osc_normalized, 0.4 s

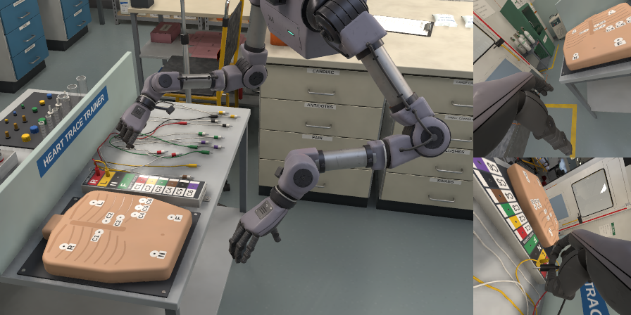R 510 -236 110, 51 -10 -85, 47 87 18, 2, tips 14 33 109, 22 54 109, 5 45 63, -12 43 55, -28 40 51. L 329 383 141, 0 0 -100, -100 0 0, 96, tips 15 12 123, 26 -105 124, 5 -106 125, -16 -106 122, -40 -102 103. Base. Camera 736 1254 1044, -32 -77 -56, -92 39 -1

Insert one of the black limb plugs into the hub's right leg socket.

[0.365, 0.298, -0.099, -0.122, -0.249, 0.071, 1.00, 0.006, 0.033, -0.012, 0.000, -0.030, -0.019, 0.000, 0.000, 0.000, 0.000, 0.000, 0.000, 0.000, 0.000, 0.000, 0.000, 0.000, 0.000, 0.000, 0.000, 0.000, -1.00, 0.000, 0.000, 0.000, 0.000, 0.000, 0.000, 0.000, 0.000, 0.000, 0.000, 0.000, 0.000, 0.000, 0.000, 0.000, 0.000, 0.000, 0.000]
